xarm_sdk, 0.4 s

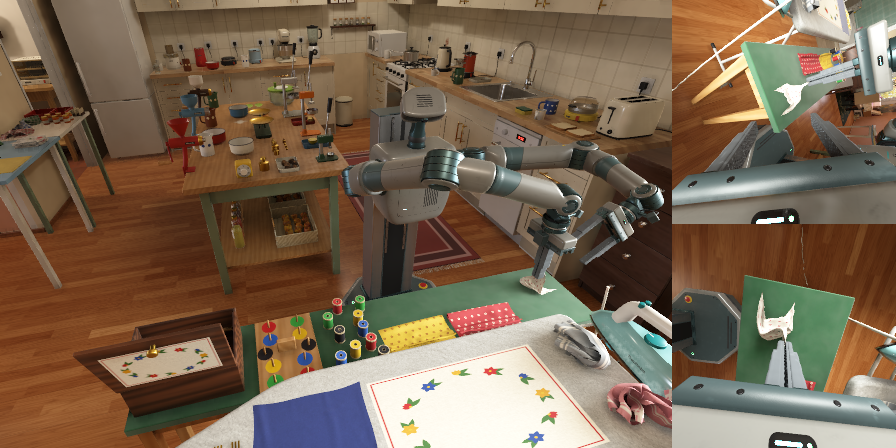R 571 176 881, 0 1 -100, 100 -1 0, 2. L 531 366 896, 0 -79 -61, -21 -60 77, 98. Base. Camera 1226 -654 1633, -81 23 -54, 29 96 -3
right.set_servo_cartesian([571.5, 176.3, 881.0, 179.7, -0.6, 89.3])
right.set_gripper_position(13)
left.set_servo_cartesian([531.2, 366.2, 896.1, 128.3, -9.6, -7.8])
left.set_gripper_position(653)
base.move(0.0, 0.0, 0.0)

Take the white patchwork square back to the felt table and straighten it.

right.set_servo_cartesian([578.8, 219.0, 864.8, 179.3, -3.1, 89.3])
right.set_gripper_position(0)
left.set_servo_cartesian([531.3, 366.2, 895.9, 128.3, -9.6, -7.8])
base.move(-0.2, 0.0, 0.0)
